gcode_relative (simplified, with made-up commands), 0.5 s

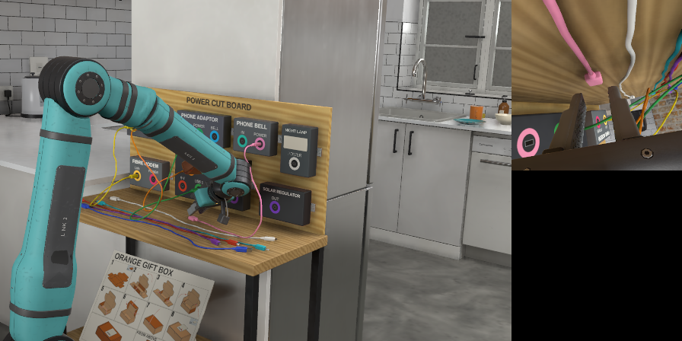R 654 206 34, 5 81 -59, -100 6 0, 26. Camera -525 -1259 545, 68 70 -20, 72 -69 4

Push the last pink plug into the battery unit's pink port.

G91 G1 X0.0 Y2.5 Z-12.3 A0.3 B-0.1 C-0.3 S26.1
